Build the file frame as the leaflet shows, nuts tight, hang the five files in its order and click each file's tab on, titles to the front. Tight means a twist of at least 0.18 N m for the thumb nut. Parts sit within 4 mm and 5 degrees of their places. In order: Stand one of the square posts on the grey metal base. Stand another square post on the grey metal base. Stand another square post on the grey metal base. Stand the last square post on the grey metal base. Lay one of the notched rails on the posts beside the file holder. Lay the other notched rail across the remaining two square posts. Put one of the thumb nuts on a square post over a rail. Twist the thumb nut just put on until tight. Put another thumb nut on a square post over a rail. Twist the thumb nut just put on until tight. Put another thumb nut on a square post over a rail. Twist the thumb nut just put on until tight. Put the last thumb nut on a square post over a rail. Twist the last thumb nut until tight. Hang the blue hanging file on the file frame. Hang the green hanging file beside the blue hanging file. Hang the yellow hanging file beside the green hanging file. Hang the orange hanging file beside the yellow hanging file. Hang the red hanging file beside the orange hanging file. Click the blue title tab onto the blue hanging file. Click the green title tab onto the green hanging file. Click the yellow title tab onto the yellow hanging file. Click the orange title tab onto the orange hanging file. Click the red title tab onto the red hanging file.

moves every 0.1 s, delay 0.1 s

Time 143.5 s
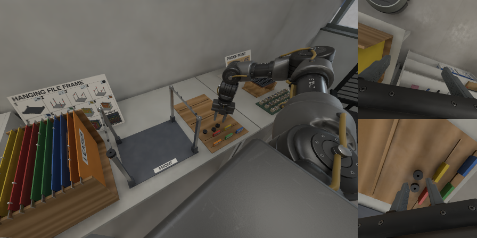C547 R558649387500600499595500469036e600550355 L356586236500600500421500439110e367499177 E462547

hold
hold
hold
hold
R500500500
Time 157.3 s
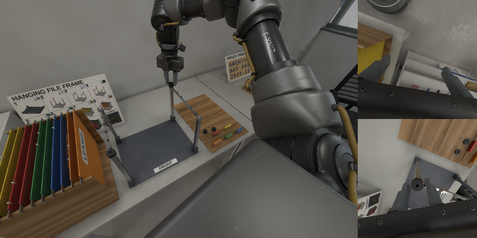C547 R490592399500600500599500486033e538508361 L356586236500600500421500439110e367499177 E462547

R499499500500441500500e500500500
R500499500500441500500
R501500500500441500500e501502501
R500500500500442500500
R500501500499442500500e501502501
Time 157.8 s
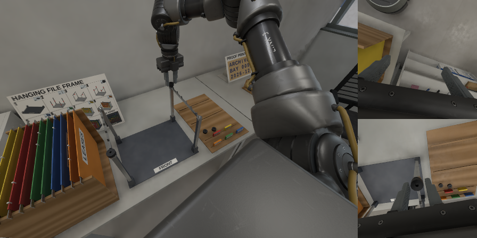C547 R490592399500600500571500570033e538508361 L356586236500600500421500439110e367499177 E462547

R500500500499441500500
R501500500500442500500e501501501
R500499499500442500500e502503501
R500500499500442500500
R500500500500441500500e499499499
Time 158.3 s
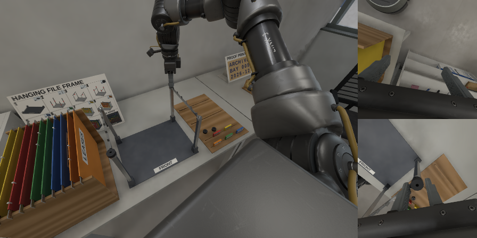C547 R490592399500600500476500597033e538508361 L356586236500600500421500439110e367499177 E462547

R500500500500442500500
R500500500499446500500
R500499500500465500500
R500499500500485500500
hold
